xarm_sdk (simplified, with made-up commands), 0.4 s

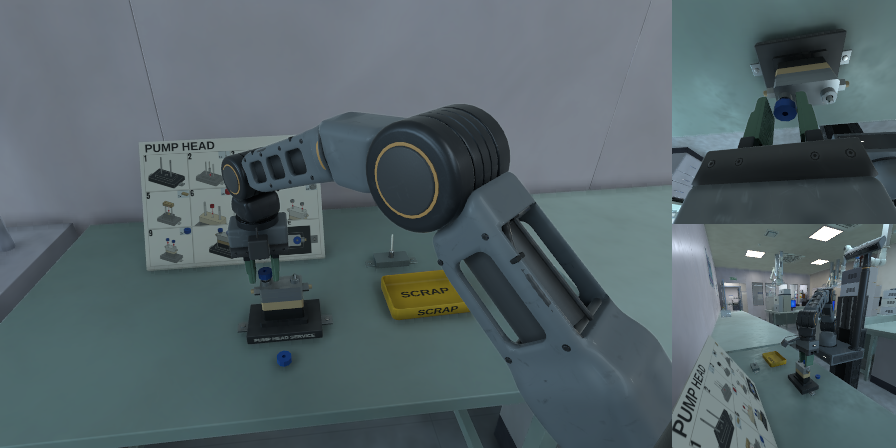R 482 363 132, 0 1 -100, 10 -100 -1, 30. Base. Camera -86 253 544, 87 -3 -49, -5 -100 -2
arm.set_servo_cartesian([482.3, 363.3, 131.9, -179.4, -0.3, 5.5])
arm.set_gripper_position(270)
base.move(0.0, 0.0, 0.0)

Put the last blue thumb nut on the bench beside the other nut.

arm.set_servo_cartesian([482.4, 362.9, 132.3, -179.6, 0.1, -44.8])
base.move(0.2, 0.0, 0.0)
